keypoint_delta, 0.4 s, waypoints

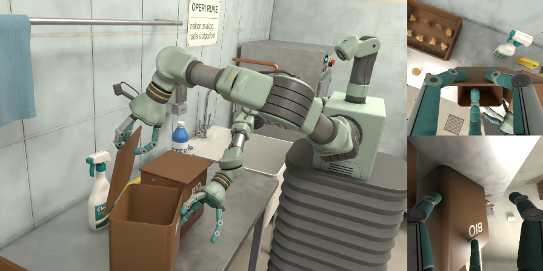R 15 607 882, -49 55 -68, 48 -48 -73, 136, tips 0 -76 147, 66 38 147, -67 37 146. L -167 334 815, -46 89 4, -37 -23 90, 39, tips 0 29 145, 23 -13 144, -23 -13 144. Camera 722, 3 34 94, 100 -8 0

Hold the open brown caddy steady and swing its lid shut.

R499500499503497497498501503t500500501i500500500m501500501 L574536494507506482493497514t500498502i499500503m501501502
